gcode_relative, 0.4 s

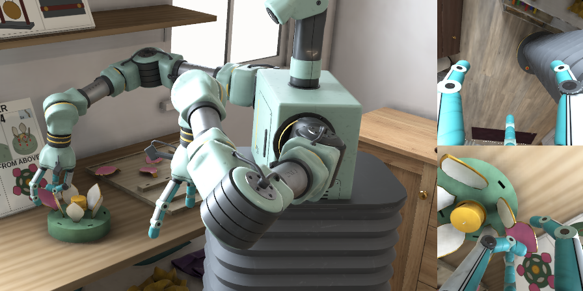R 587 -275 78, 9 -1 -100, 91 -40 8, 59, tips 0 19 118, 40 23 147, -41 23 147. L 270 267 288, 0 0 -100, 0 -100 0, 142, tips 0 82 147, 71 -41 147, -71 -41 147. Base. Camera 371 1390 862, -11 -93 -35, -99 10 6

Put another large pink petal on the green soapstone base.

T1 G91 G1 X-0.9 Y-0.8 Z19.3 A0.0 B0.1 C-0.5 S63.7
T1 M100 (thumb) 0.0 4.5 -5.6
